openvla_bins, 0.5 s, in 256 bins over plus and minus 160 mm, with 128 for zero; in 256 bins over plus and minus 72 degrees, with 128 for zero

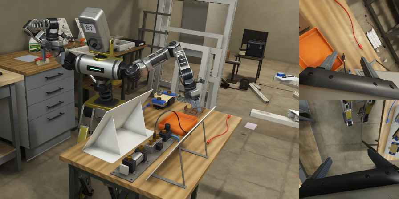R -547 -220 1790, -7 93 37, 94 19 -29, 110. L 266 47 1802, 29 90 32, 24 25 -94, 72. Base. Camera 865, 7 -93 -37

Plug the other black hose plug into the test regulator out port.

128 128 128 128 128 128 255 143 185 163 144 115 112 168 128 128 128
